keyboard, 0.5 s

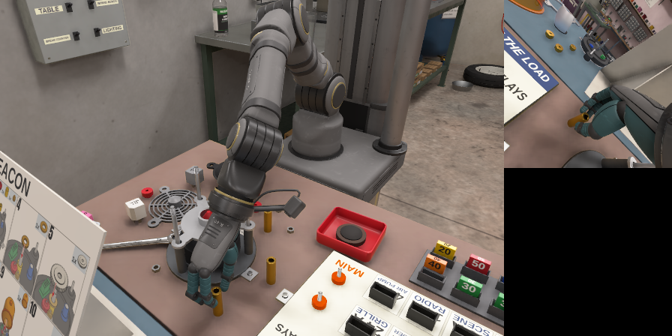R -58 426 359, 0 100 0, -64 0 -77, 16, tips 13 24 104, 20 53 105, 5 53 105. Base. Camera 470, -1 52 85, 100 2 0

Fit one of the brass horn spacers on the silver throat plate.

> x9 thumb 0 2 0 index 0 -5 0 middle 0 -5 0
